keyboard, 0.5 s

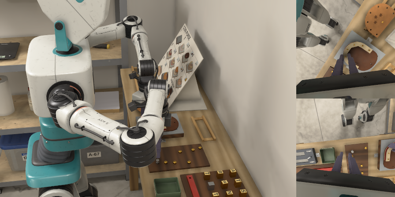R 35 860 1027, 0 100 0, 10 0 99, 22. L 1 905 1255, 2 100 -2, 63 1 77, 17. Base. Camera 957, 0 53 85, 100 0 0

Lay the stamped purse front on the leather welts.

L> r10 z12
